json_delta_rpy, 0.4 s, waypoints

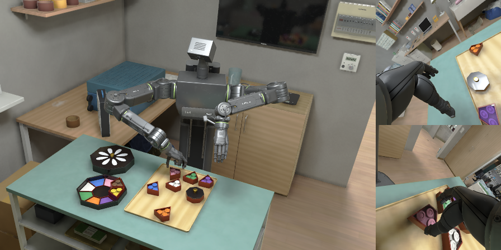R 411 -98 68, 0 0 -100, -12 99 0, 65, tips 13 1 105, 20 78 105, 5 78 105, -8 34 55, -18 33 50. L 530 92 235, 0 0 -100, -100 0 0, 81, tips 13 10 103, 18 -89 104, 3 -90 105, -11 -90 102, -24 -88 86. Base. Camera 1939 -6 1143, -88 -3 -48, -6 100 6

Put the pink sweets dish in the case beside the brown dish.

{"right": {"position": {"x": 1.0, "y": -1.7, "z": -28.2}, "thumb": {"thumb_x": 0.1, "thumb_y": -0.1, "thumb_z": 0.0}, "index": {"index_x": 0.0, "index_y": 0.2, "index_z": 0.0}, "middle": {"middle_x": 0.0, "middle_y": 0.1, "middle_z": 0.0}, "ring": {"ring_x": 0.0, "ring_y": 0.0, "ring_z": 0.1}, "little": {"little_x": 0.2, "little_y": 0.0, "little_z": -0.3}}, "left": {"position": {"x": -0.1, "y": -0.1, "z": 0.0}}, "base": {"forward": 0.0, "left": -0.1, "turn_left": 0.0}}
